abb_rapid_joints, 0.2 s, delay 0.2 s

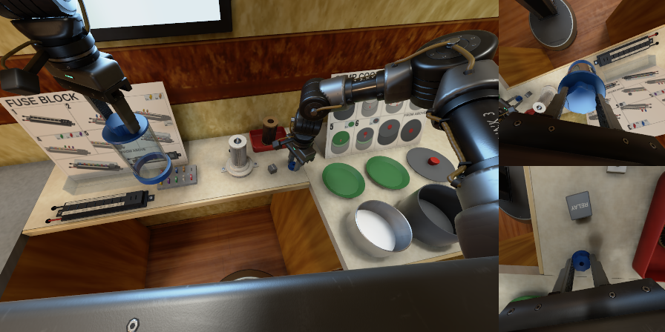R joints 96 23 -122 96 -60 3 -131, 530 -207 15, 0 0 -100, 92 38 0, 29. L joints 141 31 -117 119 -71 38 146, 435 226 337, 0 0 -100, 47 88 0, 51. Torso joints 788. Base. Head -5 54. Camera 123 -6 594, 58 -5 -81, -8 -100 0
T_ROB_R: MoveAbsJ [96.1,23.2,-122.0,95.7,-60.0,2.8,-130.9], vmax, fine, tool0;
T_ROB_R: g_MoveTo 28.6;
T_ROB_L: MoveAbsJ [140.9,31.0,-116.8,119.0,-71.0,38.1,145.9], vmax, fine, tool0;
T_ROB_L: g_MoveTo 50.5;
Set_torso [788.3];
Set_base [0.0,0.0,0.0];
Set_head [-4.6,54.3];

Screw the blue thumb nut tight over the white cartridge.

T_ROB_R: MoveAbsJ [99.4,24.0,-120.7,98.1,-62.3,4.8,-129.5], vmax, fine, tool0;
T_ROB_R: g_MoveTo 16.7;
T_ROB_L: MoveAbsJ [141.0,31.0,-116.7,119.1,-71.0,38.1,146.0], vmax, fine, tool0;
T_ROB_L: g_MoveTo 39.0;
